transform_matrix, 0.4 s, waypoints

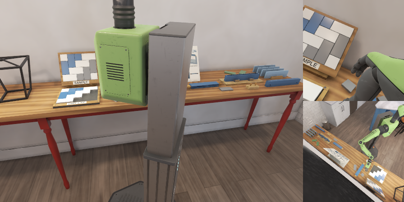R 465 -534 110, 37 -18 -91, 44 -83 34, 64, tips 15 7 124, 24 86 125, 7 86 125, -10 40 66. Base. Camera -206 536 628, 25 -83 -51, -95 -30 2
matrix: 0.817 0.444 0.368 0.465 0.530 -0.829 -0.177 -0.534 0.226 0.339 -0.913 0.110; gripper: 0.064; thumb: 0.015 0.007 0.124; index: 0.024 0.086 0.125; middle: 0.007 0.086 0.125; ring: -0.010 0.040 0.066
base: 0.000 0.000 0.000

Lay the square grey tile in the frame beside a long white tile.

matrix: 0.818 0.444 0.365 0.468 0.530 -0.829 -0.178 -0.533 0.223 0.339 -0.914 0.109; ring: -0.010 0.041 0.066
base: 0.048 0.000 0.004
